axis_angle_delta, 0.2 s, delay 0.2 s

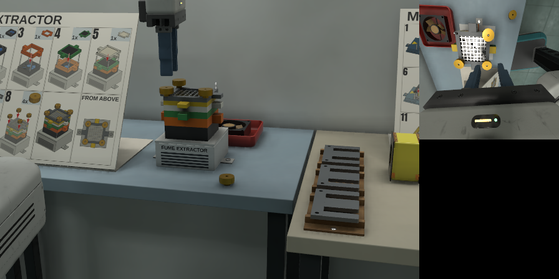R 385 -273 982, 0 0 -100, -100 6 0, 36. Base. Camera -553 -398 1141, 95 6 -30, 6 -100 -1

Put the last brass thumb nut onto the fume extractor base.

position: -4.1 -4.5 -1.7; rotation: 0.00 0.01 1.00 45.1
base: 0.0 0.0 0.0
